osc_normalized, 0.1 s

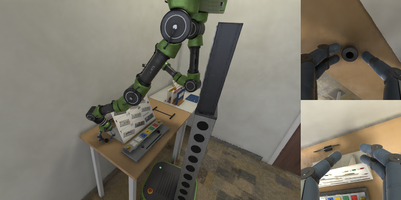R 461 -220 1143, 50 0 -87, -35 -92 -20, 32, tips 0 -25 146, 12 24 146, -12 24 147. L 486 252 826, 2 1 -100, -84 -55 -3, 38, tips 0 28 146, 12 -27 147, -12 -28 146. Base. Camera -80 851 1568, 34 -82 -46, -91 -41 6

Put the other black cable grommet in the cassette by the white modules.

[0.000, 0.000, 0.000, 0.000, 0.000, 0.000, 0.50, 0.000, 0.000, 0.000, 0.000, 0.000, 0.000, 0.000, 0.000, 0.000, 0.000, 0.000, 0.000, 0.000, 0.000, 0.000, 0.68, 0.000, 0.016, 0.000, 0.000, -0.020, 0.000, 0.000, -0.022, 0.000, 0.000, 0.000, 0.000]
